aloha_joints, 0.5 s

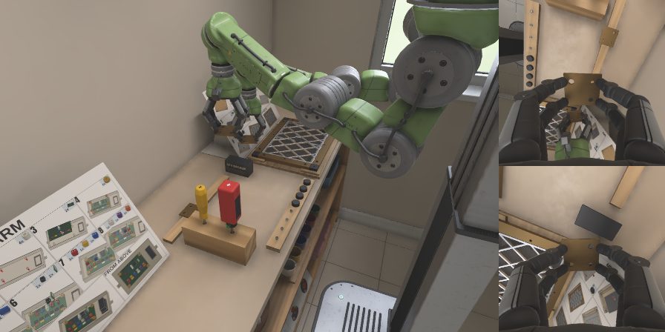R joints -9 6 70 29 48 -132 35, 573 -127 129, 0 1 -100, 92 39 0, 42, tips 18 -29 146, 18 29 146, -18 29 146, -18 -31 147. L joints -14 12 85 21 104 165 -49, 552 69 265, 0 1 -100, 98 21 0, 42, tips 18 28 146, 18 -30 146, -18 -30 147, -18 31 147. Torso joints 787. Base. Camera 155 783 676, 35 -75 -56, -92 -40 -3
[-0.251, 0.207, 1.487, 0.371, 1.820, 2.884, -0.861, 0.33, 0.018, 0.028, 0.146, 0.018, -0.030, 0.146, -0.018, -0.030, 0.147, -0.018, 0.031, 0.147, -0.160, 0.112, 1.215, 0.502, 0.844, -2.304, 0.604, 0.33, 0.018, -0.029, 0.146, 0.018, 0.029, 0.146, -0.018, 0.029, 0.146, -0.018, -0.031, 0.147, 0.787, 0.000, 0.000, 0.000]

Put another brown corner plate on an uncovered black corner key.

[-0.271, 0.234, 1.459, 0.369, 1.813, 2.883, -0.844, 0.21, 0.018, 0.014, 0.142, 0.018, -0.006, 0.139, -0.018, -0.006, 0.139, -0.018, 0.005, 0.139, -0.141, 0.116, 1.206, 0.504, 0.849, -2.299, 0.583, 0.21, 0.018, -0.015, 0.142, 0.018, 0.008, 0.140, -0.018, 0.007, 0.139, -0.018, -0.007, 0.139, 0.787, -0.002, -0.041, -0.076]
